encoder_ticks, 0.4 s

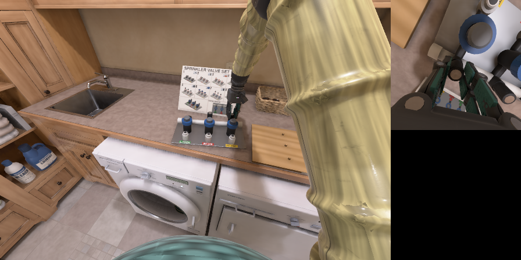R joints 138 -14 -6 87 19 -52 163, 835 -135 99, 0 1 -100, -18 98 0, 27. Torso joints 660. Base. Camera 134 8 558, 76 7 -65, 10 -100 0
3616,1891,1979,3042,2260,1456,3902,27,660,0,0,2048

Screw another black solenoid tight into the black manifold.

3613,1885,1972,3039,2270,1451,3927,0,660,0,0,2048
